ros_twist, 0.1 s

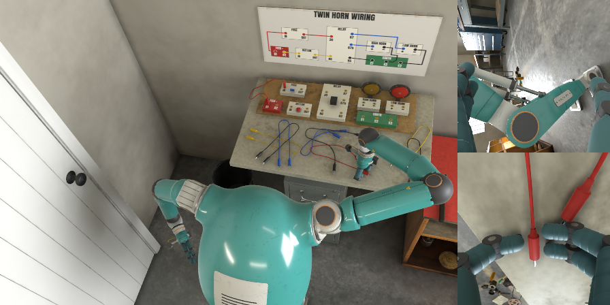R 405 -318 858, 0 -1 -100, 94 -33 0, 18, tips 0 -19 129, 12 16 129, -12 18 130. L 23 370 455, -68 -63 -38, 25 29 -93, 126, tips 0 75 145, 12 -74 147, -12 -74 147. Base. Camera -509 -291 2340, 50 29 -82, 29 -94 -16

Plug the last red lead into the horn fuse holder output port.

right_twist: {linear: {x: 0.000, y: 0.000, z: 0.000}, angular: {x: 0.00, y: 0.00, z: 0.00}}
right_gripper: {position: 0.019}
right_thumb: {thumb_x: 0.000, thumb_y: 0.000, thumb_z: 0.000}
right_index: {index_x: 0.000, index_y: 0.000, index_z: 0.000}
right_middle: {middle_x: 0.000, middle_y: 0.000, middle_z: 0.000}
left_twist: {linear: {x: 0.000, y: 0.000, z: 0.000}, angular: {x: 0.00, y: 0.00, z: 0.00}}
left_gripper: {position: 0.126}
left_thumb: {thumb_x: 0.000, thumb_y: 0.000, thumb_z: 0.000}
left_index: {index_x: 0.000, index_y: 0.000, index_z: 0.000}
left_middle: {middle_x: 0.000, middle_y: 0.000, middle_z: 0.000}
cmd_vel: {linear: {x: 0.000, y: 0.000}, angular: {z: 0.00}}
